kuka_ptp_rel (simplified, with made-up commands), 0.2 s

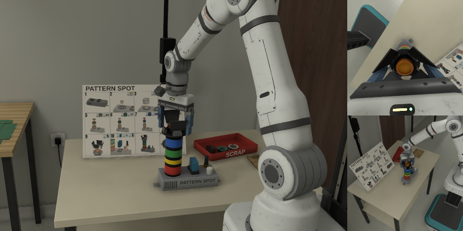R joints 73 23 109 0 48 63, 208 -470 217, 1 -1 -100, 70 -71 1, 98. Torso joints 531. Base. Camera 478 619 666, -22 -91 -34, -97 22 4

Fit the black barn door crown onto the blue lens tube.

PTP_REL {A1 0.00, A2 -0.20, A3 0.03, A4 0.00, A5 0.16, A6 0.00}
